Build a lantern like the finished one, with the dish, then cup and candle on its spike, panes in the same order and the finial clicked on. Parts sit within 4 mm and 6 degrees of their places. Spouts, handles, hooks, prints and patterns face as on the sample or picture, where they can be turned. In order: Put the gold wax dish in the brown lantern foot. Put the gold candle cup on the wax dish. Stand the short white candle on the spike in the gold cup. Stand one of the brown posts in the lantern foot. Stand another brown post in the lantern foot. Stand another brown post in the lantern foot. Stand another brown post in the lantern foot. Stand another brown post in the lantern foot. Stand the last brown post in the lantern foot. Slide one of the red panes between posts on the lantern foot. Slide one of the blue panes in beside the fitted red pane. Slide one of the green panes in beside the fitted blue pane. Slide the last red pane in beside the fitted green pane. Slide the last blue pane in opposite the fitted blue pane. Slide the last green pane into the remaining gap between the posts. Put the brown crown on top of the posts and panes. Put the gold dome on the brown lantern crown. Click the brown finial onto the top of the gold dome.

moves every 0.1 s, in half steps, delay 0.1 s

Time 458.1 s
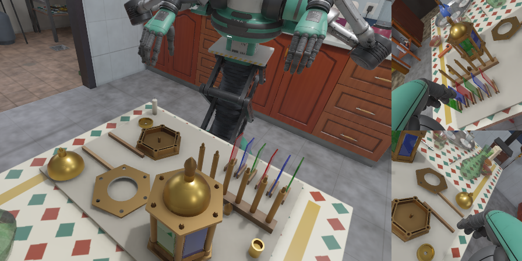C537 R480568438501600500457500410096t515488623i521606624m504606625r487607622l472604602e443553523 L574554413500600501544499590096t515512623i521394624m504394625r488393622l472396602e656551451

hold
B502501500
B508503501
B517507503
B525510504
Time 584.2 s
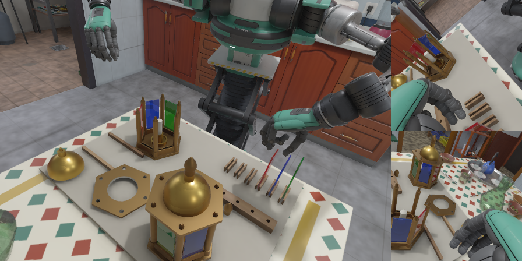C537 R444567429526596491504490401030t515524624i521569626m504569625r488570622l472572609e438521541 L561591360500600500581500441024t515473625i523435625m507434625r490460566l479461560e637538401

L496526502t500494500i500504500m500505500
L497528500t500495500i500504500m500505500
L500522500t500495500i500504500m500505500
Lt500495500i500505500m500506500
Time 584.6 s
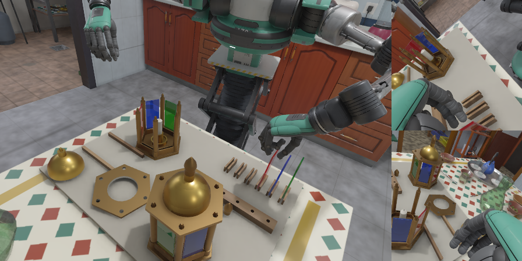C537 R444567429526596491504490401030t515524624i521569626m504569625r488570622l472572609e438521541 L560596360500600500581500441011t515466625i523440625m507440626r490460566l479461560e637540401

Lt500495500i500505500m500506500
Lt500494500i500505500m500506500
Lt500498499i500505500m499501499
L500500500t500494498i500501499m499503498
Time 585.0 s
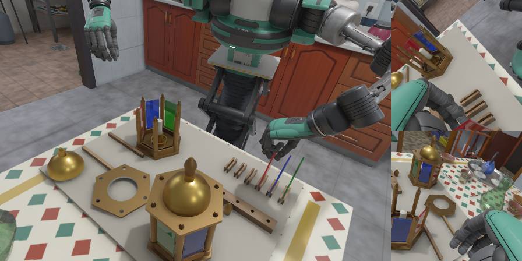C537 R444567429526596491504490401030t515524624i521569626m504569625r488570622l472572609e438521541 L560597360500600500581500441001t515462625i524445626m507446626r490460566l479461560e637540401

Lt501487495i499504498m499506497r500500498l500499498
Lt502480493i498506497m499509496r500500497l501500497
Lt502480493i498508497m499510496l501500497
L500492500t502481493m500510495r500500497l501499497
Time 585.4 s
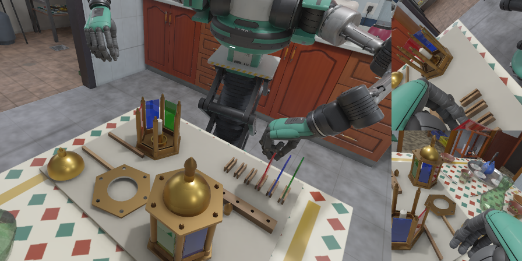C537 R444567429526596491504490401030t515524624i521569626m504569625r488570622l472572609e438521541 L560597360500600500581500441000t515460625i524446625m506446626r490460564l479461558e637540401

L500482500t502482493m500510495r500500497l501500497e501486498
L500464500l500500498
L500446503r500499497l500500498
L491440508500496500500
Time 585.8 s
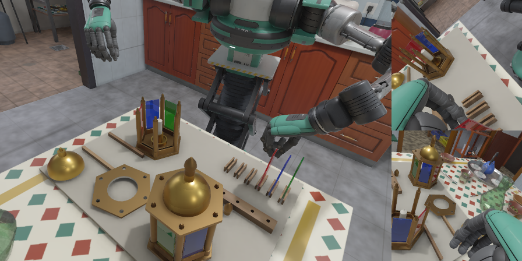C537 R444567429526596491504490401030t515524624i521569626m504569625r488570622l472572609e438521541 L560594360500600500581500441000t515460625i523446625m507446626r490460561l479461555e637538401

L475448515500492500500r500499497l500499498
L452468528501486498500
L429486540500480497500
L413500550500476497500r500499499l500499499e482494491
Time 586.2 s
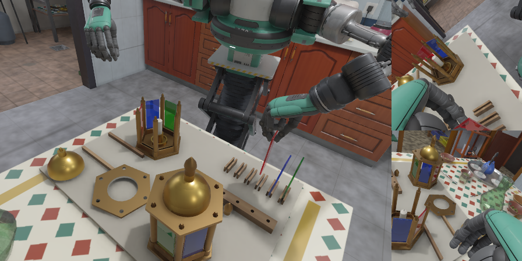C537 R444567429526596491504490401030t515524624i521569626m504569625r488570622l472572609e438521541 L553584364501600500585500448000t515459625i523446625m507446626r490459557l478460552e636535400

L408506554500474500500e476494488
L406506552500474500500e469496488
L406504552500474500500r500499499e459496484
L405504554498474499500e454494483
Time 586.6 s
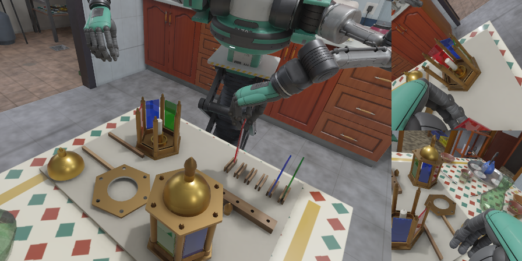C537 R444567429526596491504490401030t515524624i521569626m504569625r488570622l472572609e438521541 L537584373502600500592498462000t515459625i523446625m507446626r490458557l478459551e632535398

L406506555498474499500e447492483
L405504554498474499500e440490485
L406504552500472500500e436486487
L412504552500474500500
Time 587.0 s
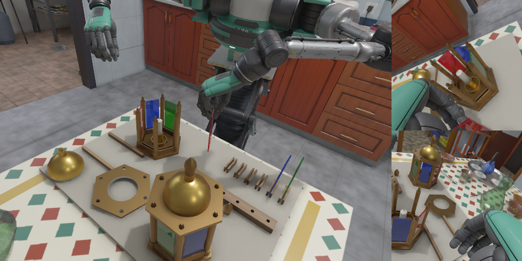C537 R444567429526596491504490401030t515524624i521569626m504569625r488570622l472572609e438521541 L517586384504600499598496479000t515459625i523446625m507446626r490457556l478459551e621533395

L421506547501476498500
L438506535500482500500
L462510521500488500500
L485510509
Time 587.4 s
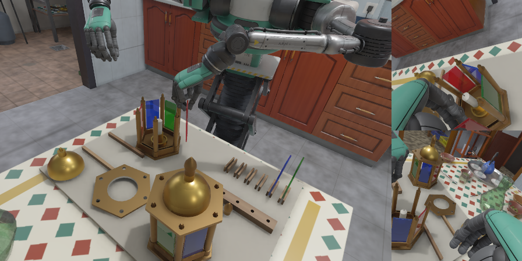C537 R444567429526596491504490401030t515524624i521569626m504569625r488570622l472572609e438521541 L500587394504600500600496496000t515459625i523446625m507446626r490457556l478459551e606531393

L497506503
hold
L500500500
hold
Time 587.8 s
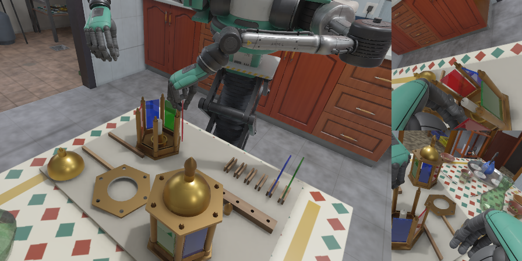C537 R444567429526596491504490401030t515524624i521569626m504569625r488570622l472572609e438521541 L499588395504600500600496497000t515459625i523446625m507446626r490457556l478459551e605531393

L498500499499500502500
L497500500497500503500
L493502502498502506500
L486502504497506507500
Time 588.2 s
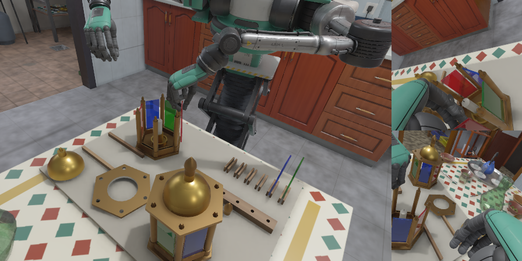C537 R444567429526596491504490401030t515524624i521569626m504569625r488570622l472572609e438521541 L498588395503600499600497497000t515459625i523446625m507446626r490457556l478459551e606531393

L486504501497506507500
L489506501498504506500
hold
hold
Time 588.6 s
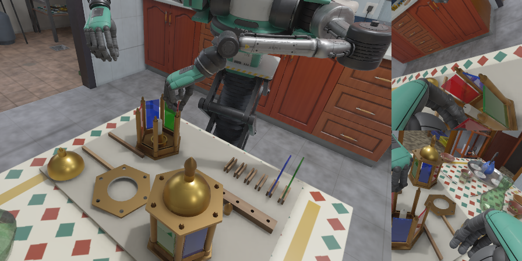C537 R444567429526596491504490401030t515524624i521569626m504569625r488570622l472572609e438521541 L495589395498600497600502494000t515459625i523446625m507446626r490457556l478459551e605533393

hold
L502502501
L502504504500502500500
L502506504
L502508501
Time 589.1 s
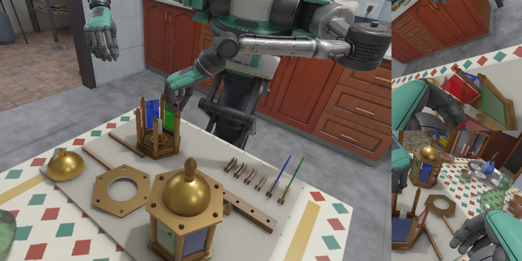C537 R444567429526596491504490401030t515524624i521569626m504569625r488570622l472572609e438521541 L496590396498600497600502493000t515459625i523446625m507446626r490457556l478459551e605534393

L500514500
L500518500
L500518500e497502500
L500516500e497500500
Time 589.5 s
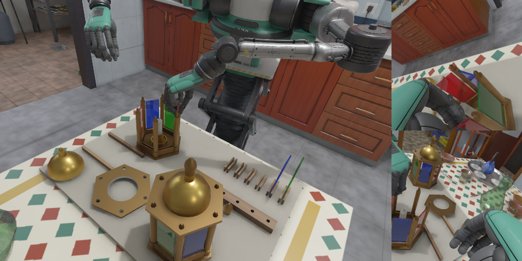C537 R444567429526596491504490401030t515524624i521569626m504569625r488570622l472572609e438521541 L496593396498600498600502493000t515459625i523446625m507446626r490457556l478459551e605535393

L500510500
hold
hold
Lt501491497i499505498m499505497
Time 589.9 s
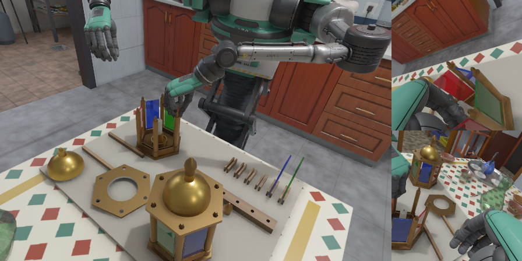C537 R444567429526596491504490401030t515524624i521569626m504569625r488570622l472572609e438521541 L496595396498600497600502493000t515460625i524446625m506446626r490457556l478459551e605535393

Lt500501500i500501500m500501500
Li500499500m500499500
Lt500501500i500498500m500498500
Lt500501500i500497500m500497500
Lt500502500i500497500m500497500
Lt500504500i500496500m500496500r500500503l500501501
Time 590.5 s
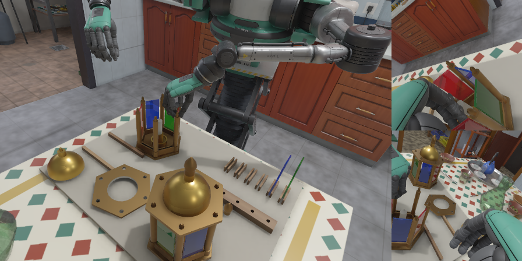C537 R444567429526596491504490401030t515524624i521569626m504569625r488570622l472572609e438521541 L496595396498600497600502493004t515462625i524443625m507444626r490457556l478459551e605535393

Li500499500m500498500r500501504l501502505
L500498500t500502499m500499499r500503504l500501504
Lr500502505
L500492500r500501505l500500502
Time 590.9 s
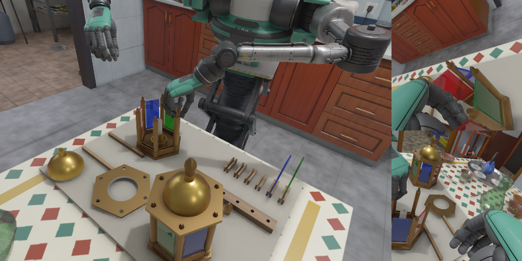C537 R444567429526596491504490401030t515524624i521569626m504569625r488570622l472572609e438521541 L496595396498600497600502493010t515466625i524441626m507441626r490459560l478460555e605535393

L500480500
L500464500
L502446501r500500502l500500502
L511442496500502500500t500499500r500500501
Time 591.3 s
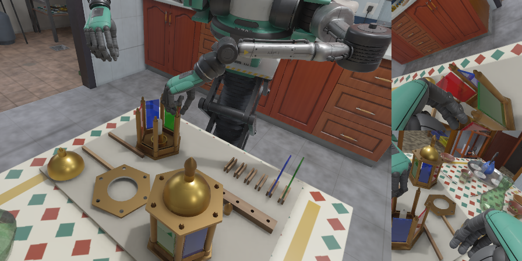C537 R444567429526596491504490401030t515524624i521569626m504569625r488570622l472572609e438521541 L496592396498600497600502493010t515466624i524441626m507441625r490460565l478460557e605534393

L527450486500506500500
L548470472500510500500l501501501
L572492458501516498500e560502505
L589508451501520498500e571510508
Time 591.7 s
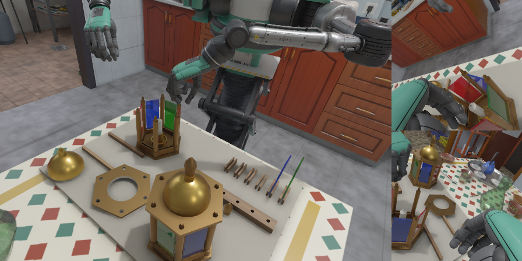C537 R444567429526596491504490401030t515524624i521569626m504569625r488570622l472572609e438521541 L501582393498600497599502489009t515465624i524441626m507441625r490460566l478461559e610531393

L595512446501520498500e572514512
L595512446501520498500e567518516
L594510445501522498500e560514518
L595512446501522498500e550512518
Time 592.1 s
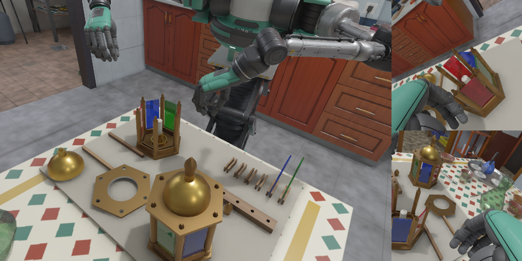C537 R444567429526596491504490401030t515524624i521569626m504569625r488570622l472572609e438521541 L519584382498600498597501476009t515465624i524441626m507441625r490460566l479461559e625534396

L595512446501522498500e543512517
L595512446498522499500e539506516
L595512446498522499500
L594512448500520497500
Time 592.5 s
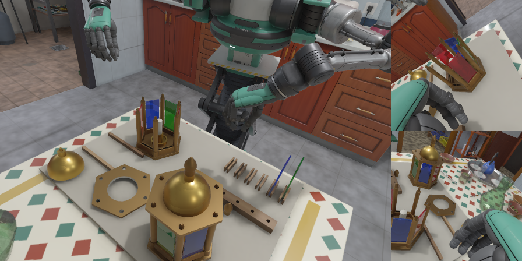C537 R444567429526596491504490401030t515524624i521569626m504569625r488570622l472572609e438521541 L542587370499600499591501459009t515465624i524441626m507441625r490460566l479461559e636536400

L592510446501520498500
L588510448501520498500
L582510453501520498500e503500503
L563512464500514497500e500496500
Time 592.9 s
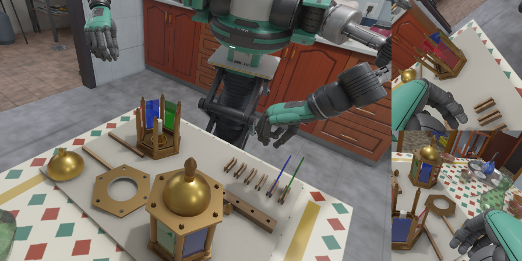C537 R444567429526596491504490401030t515524624i521569626m504569625r488570622l472572609e438521541 L558589360499600500586501448009t515465624i524441626m507441625r490460566l479461559e639537401

L537512476498508499500
L516512490498504499500
hold
hold
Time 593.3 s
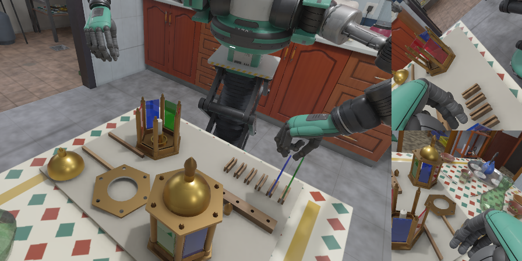C537 R444567429526596491504490401030t515524624i521569626m504569625r488570622l472572609e438521541 L568591355500600500581500442009t515465624i524441626m507441625r490460566l479461559e639537401

hold
L497510503500502500500
L495522503
L495528503501502498500
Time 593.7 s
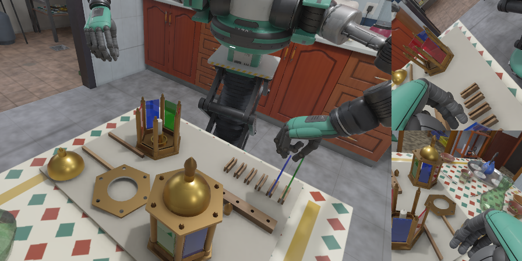C537 R444567429526596491504490401030t515524624i521569626m504569625r488570622l472572609e438521541 L567593355500600500581500441009t515465624i524441626m507441625r490460566l479461559e638538401

L497526500
L500518500
hold
hold
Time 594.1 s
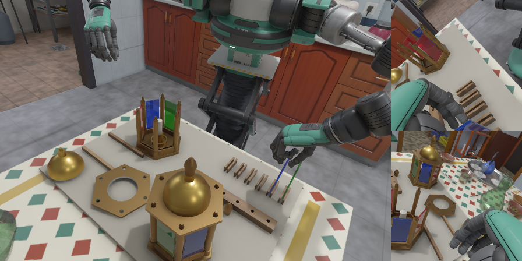C537 R444567429526596491504490401030t515524624i521569626m504569625r488570622l472572609e438521541 L567597355500600500581500441009t515465624i524441626m507441625r490460566l479461559e637539401

hold
Lt500496500i500505500m500504500
hold
Lt500496500i500506499m500505500
Lm500505500
